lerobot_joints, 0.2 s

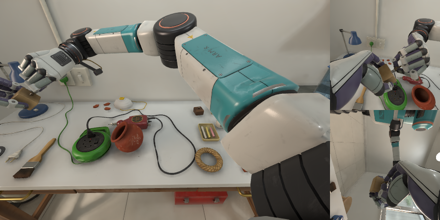R joints 116 29 -116 58 4 83 27, 618 -38 1040, 27 80 -55, -88 43 20, 0, tips 19 36 104, 19 56 104, 7 32 73, -8 28 66, -16 30 58. L joints 115 37 -103 88 -56 33 -147, 626 -17 1024, -23 -68 -70, -94 34 -2, 39, tips 14 -18 122, 21 -73 123, 4 -72 123, -12 -65 119, -28 -67 108. Torso joints 280. Camera 139 -63 1203, 57 -59 -57, -72 -70 0
{"right_j1.pos": 115.6, "right_j2.pos": 28.8, "right_j3.pos": -115.5, "right_j4.pos": 58.2, "right_j5.pos": 4.0, "right_j6.pos": 83.2, "right_j7.pos": 27.0, "right_grip.pos": 0, "right_thumb_x.pos": 18.6, "right_thumb_y.pos": 35.9, "right_thumb_z.pos": 104.3, "right_index_x.pos": 19.2, "right_index_y.pos": 56.1, "right_index_z.pos": 103.8, "right_middle_x.pos": 7.1, "right_middle_y.pos": 31.8, "right_middle_z.pos": 72.6, "right_ring_x.pos": -7.5, "right_ring_y.pos": 28.1, "right_ring_z.pos": 65.9, "right_little_x.pos": -16.5, "right_little_y.pos": 30.3, "right_little_z.pos": 57.7, "left_j1.pos": 114.9, "left_j2.pos": 36.9, "left_j3.pos": -103.4, "left_j4.pos": 88.0, "left_j5.pos": -55.5, "left_j6.pos": 32.9, "left_j7.pos": -146.6, "left_grip.pos": 42, "left_thumb_x.pos": 14.0, "left_thumb_y.pos": -18.3, "left_thumb_z.pos": 122.1, "left_index_x.pos": 21.3, "left_index_y.pos": -72.7, "left_index_z.pos": 123.2, "left_middle_x.pos": 4.1, "left_middle_y.pos": -71.8, "left_middle_z.pos": 123.3, "left_ring_x.pos": -12.1, "left_ring_y.pos": -64.8, "left_ring_z.pos": 119.4, "left_little_x.pos": -27.8, "left_little_y.pos": -66.9, "left_little_z.pos": 107.7, "t1.pos": 280.4}

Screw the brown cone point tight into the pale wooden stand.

{"right_j1.pos": 113.3, "right_j2.pos": 33.9, "right_j3.pos": -114.6, "right_j4.pos": 65.2, "right_j5.pos": 12.9, "right_j6.pos": 73.1, "right_j7.pos": 39.9, "right_grip.pos": 0, "right_thumb_x.pos": 18.6, "right_thumb_y.pos": 43.8, "right_thumb_z.pos": 97.5, "right_index_x.pos": 22.1, "right_index_y.pos": 43.1, "right_index_z.pos": 94.8, "right_middle_x.pos": 7.1, "right_middle_y.pos": 31.6, "right_middle_z.pos": 70.6, "right_ring_x.pos": -7.6, "right_ring_y.pos": 28.5, "right_ring_z.pos": 63.8, "right_little_x.pos": -15.7, "right_little_y.pos": 30.7, "right_little_z.pos": 57.7, "left_j1.pos": 115.0, "left_j2.pos": 37.0, "left_j3.pos": -103.5, "left_j4.pos": 88.0, "left_j5.pos": -55.6, "left_j6.pos": 32.9, "left_j7.pos": -146.6, "left_grip.pos": 26, "left_thumb_x.pos": 19.2, "left_thumb_y.pos": -56.4, "left_thumb_z.pos": 108.1, "left_index_x.pos": 20.6, "left_index_y.pos": -48.8, "left_index_z.pos": 117.3, "left_middle_x.pos": 4.7, "left_middle_y.pos": -57.4, "left_middle_z.pos": 118.1, "left_ring_x.pos": -12.2, "left_ring_y.pos": -64.8, "left_ring_z.pos": 119.4, "left_little_x.pos": -27.8, "left_little_y.pos": -66.3, "left_little_z.pos": 107.6, "t1.pos": 280.2}
